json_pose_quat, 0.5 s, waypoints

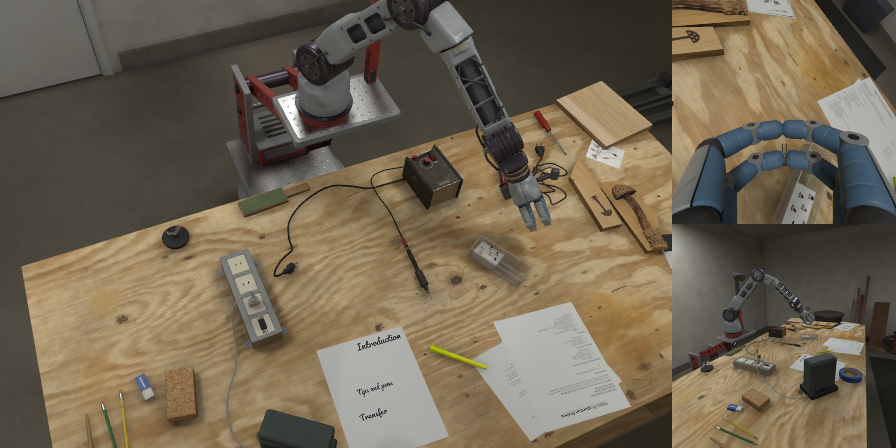R 938 307 117, 55 33 -77, 78 -53 34, 0, tips 18 -8 130, 18 6 130, -18 8 131, -18 -8 131. Camera 1566 -579 1380, -52 26 -81, 40 92 4
{"arm": {"position": [0.938, 0.307, 0.117], "rotation": [0.002, 0.804, 0.486, 0.342], "gripper": 0.000, "thumb": [0.018, -0.008, 0.130], "index": [0.018, 0.006, 0.130], "middle": [-0.018, 0.008, 0.131], "ring": [-0.018, -0.008, 0.131]}}

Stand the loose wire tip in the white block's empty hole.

{"arm": {"position": [0.908, 0.244, 0.127], "rotation": [0.033, 0.675, 0.717, 0.168], "thumb": [0.018, -0.007, 0.130], "index": [0.018, 0.004, 0.129], "middle": [-0.018, 0.004, 0.128], "ring": [-0.018, -0.004, 0.128]}}
